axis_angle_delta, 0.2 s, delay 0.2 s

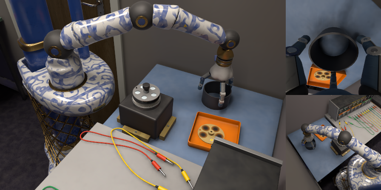R 490 462 810, 0 0 -100, 94 33 0, 131, tips 0 -74 147, 64 37 147, -63 36 147. Base. Camera 921 -311 1516, -58 49 -65, 65 76 -1

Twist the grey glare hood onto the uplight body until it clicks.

position: 0.0 0.0 0.0; gripper: 12.2; thumb: 0.0 0.6 0.0; index: -0.3 -0.2 0.0; middle: 0.3 -0.2 0.0
base: 0.0 0.0 0.0
